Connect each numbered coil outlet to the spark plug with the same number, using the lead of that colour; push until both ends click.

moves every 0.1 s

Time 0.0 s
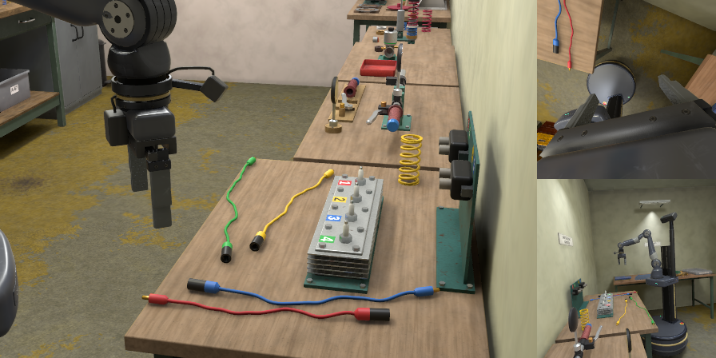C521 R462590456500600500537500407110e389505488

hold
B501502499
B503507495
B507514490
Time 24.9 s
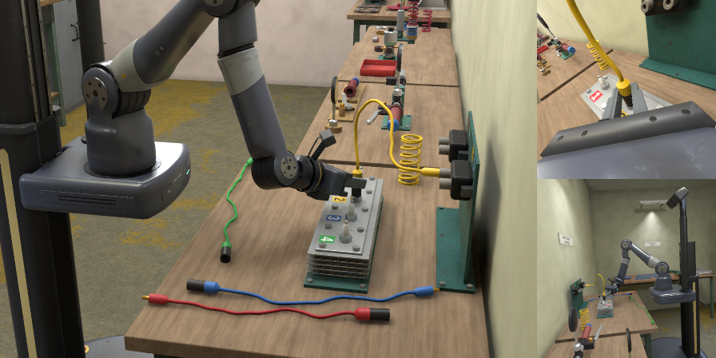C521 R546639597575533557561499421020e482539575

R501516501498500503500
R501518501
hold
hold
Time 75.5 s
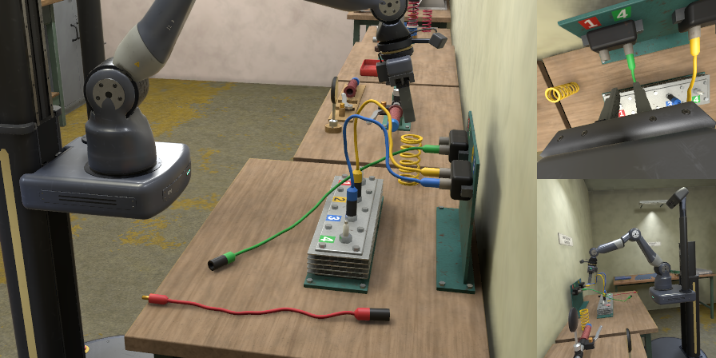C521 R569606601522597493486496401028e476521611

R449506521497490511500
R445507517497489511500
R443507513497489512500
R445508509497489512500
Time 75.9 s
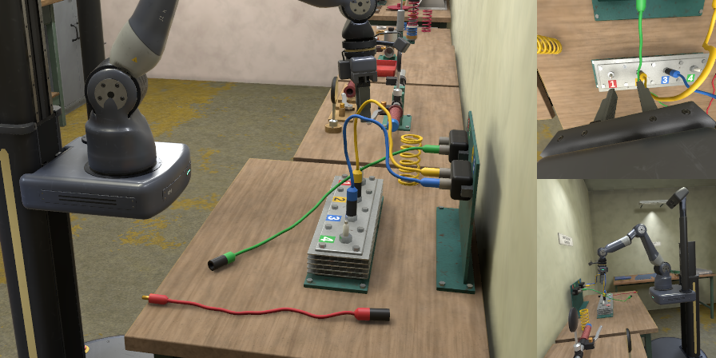C521 R546609609507599490504490401038e466514615

R448511503497489512500
R452516492497490512500
R457520481497490512500
R462523470497489512500
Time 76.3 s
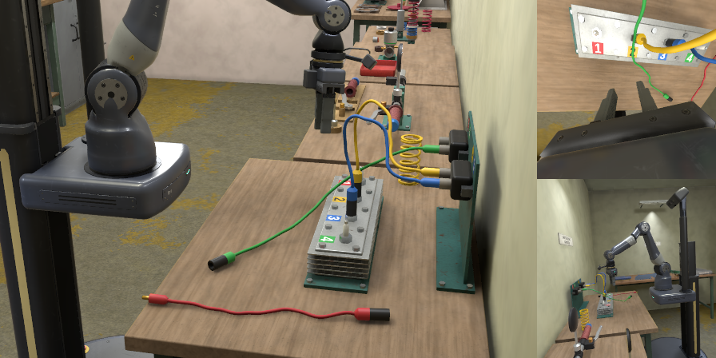C521 R525616606492599486521488403038e460511615

R465526465497489512500
R466527462497490512500
R466527462497490511500
R465527462496489511500
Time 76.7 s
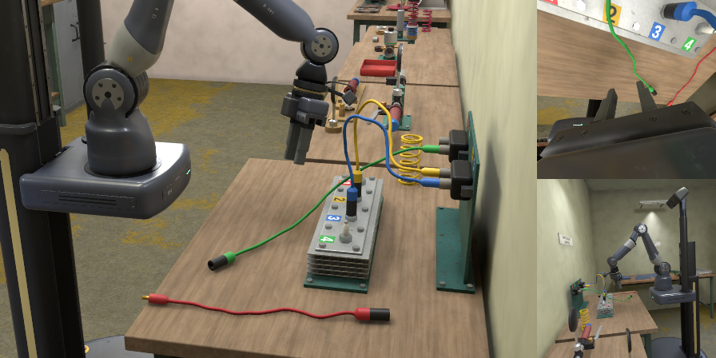C521 R510628591478595479539489408038e464513610

R466526463496489511500
R467526463497489512500
R466526462497489512500
R466526462496489511500
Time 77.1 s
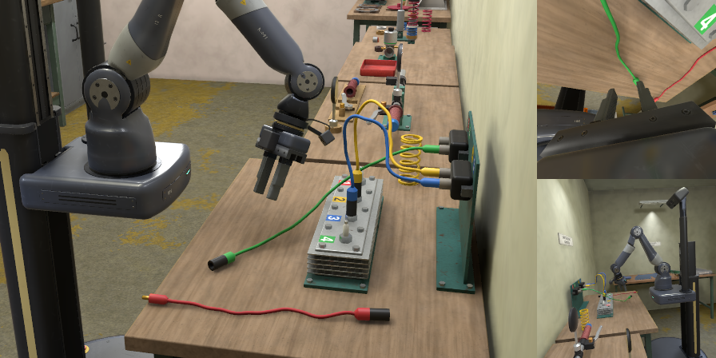C521 R495640575466589470555494417038e470517603

R468525464496490510500
R471523467497491510500
R477518473497492508500
R485512482498495505500
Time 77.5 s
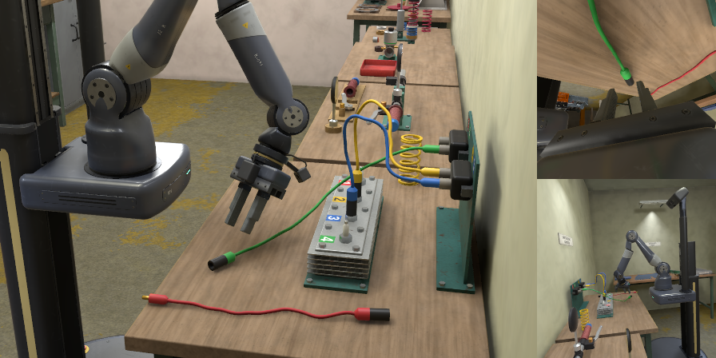C521 R483649561458582461566499425038e477524594

R492506491499497502500
R497502496499499501500
hold
R500499500
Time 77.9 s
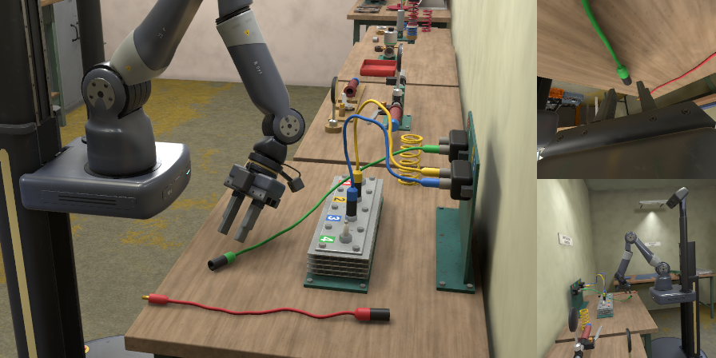C521 R481651558457581460568500427038e478525593

hold
R499500500
R496506497499499500500
R492512494499498501500
R491520493499498501500
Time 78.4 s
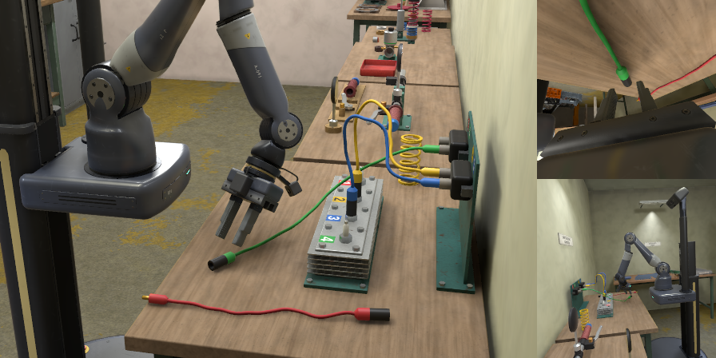C521 R480654557457580458569500428038e479527591

R493525494498499501500
R495520497
R498512499
R499505500
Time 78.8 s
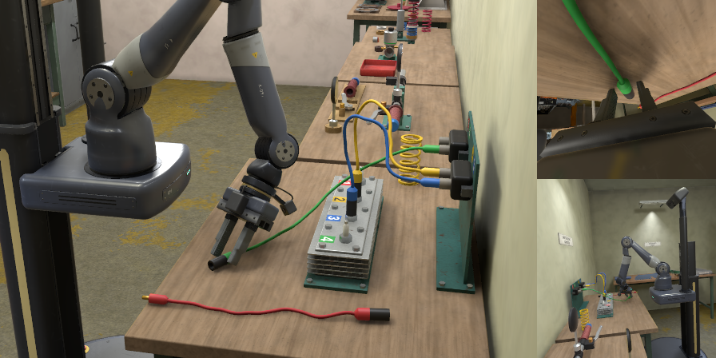C521 R478662555456579456570499428038e485534588

hold
hold
R499499500500499500462
hold
